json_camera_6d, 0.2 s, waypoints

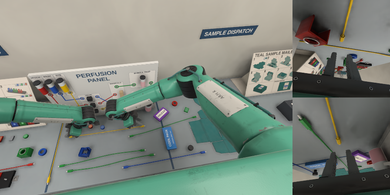R -36 142 785, 57 43 70, -16 -78 61, 22. L -427 194 739, -71 53 47, 16 76 -63, 22. Base. Camera 761, 0 -63 -78
{"right": {"position": [-0.036, 0.142, 0.785], "rotation": [-0.807, 0.459, 0.372, -0.164, -0.779, 0.606], "gripper": 0.022}, "left": {"position": [-0.427, 0.194, 0.739], "rotation": [0.691, 0.368, 0.622, 0.156, 0.765, -0.625], "gripper": 0.022}, "base": [0.000, 0.000, 0.000]}

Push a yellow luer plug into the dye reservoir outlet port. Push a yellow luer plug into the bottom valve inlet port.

{"right": {"position": [-0.035, 0.147, 0.789], "rotation": [-0.807, 0.457, 0.375, -0.160, -0.779, 0.606], "gripper": 0.022}, "left": {"position": [-0.425, 0.199, 0.746], "rotation": [0.692, 0.367, 0.622, 0.156, 0.765, -0.625], "gripper": 0.022}, "base": [0.000, 0.000, 0.000]}
